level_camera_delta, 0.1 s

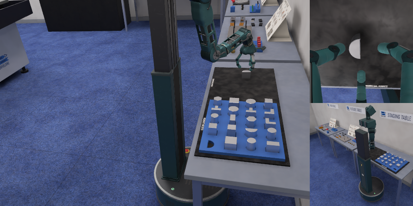R 517 789 1680, 0 100 0, -68 0 -73, 70, tips 0 -43 152, 38 22 153, -37 22 152. Base. Camera 1708, -5 51 86, 100 10 0

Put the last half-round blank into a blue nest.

R497505514501500500501t500501500i500500500m500500500 B500500500
